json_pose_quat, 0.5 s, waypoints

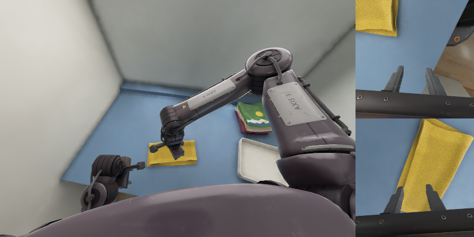R 346 -27 98, 2 1 -100, 94 35 2, 44. L 272 189 96, 5 1 -100, -100 8 -5, 44. Base. Camera 127 -11 689, 59 -9 -80, -16 -99 0
{"right": {"position": [0.346, -0.027, 0.098], "rotation": [0.004, 0.571, 0.821, 0.008], "gripper": 0.044}, "left": {"position": [0.272, 0.189, 0.096], "rotation": [0.023, -0.680, 0.733, -0.015], "gripper": 0.044}, "base": [0.000, 0.000, 0.000]}

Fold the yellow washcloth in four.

{"right": {"position": [0.400, 0.000, 0.102], "rotation": [-0.008, 0.423, 0.906, 0.001]}, "left": {"position": [0.288, 0.156, 0.097], "rotation": [0.046, -0.430, 0.901, -0.026]}}
